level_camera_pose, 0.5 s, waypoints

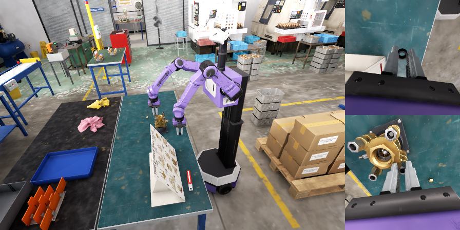R -191 826 1278, 0 100 0, -100 0 -1, 16. L 5 880 1078, 0 100 0, 100 0 4, 21. Base. Camera 982, -3 55 83, 100 6 0
R452706569500600500400500499016 L501720519500600500600500504021 B500500500

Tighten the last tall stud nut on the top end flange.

R452706569500600500401500487029 L501720519500600500600500504011 B499500500
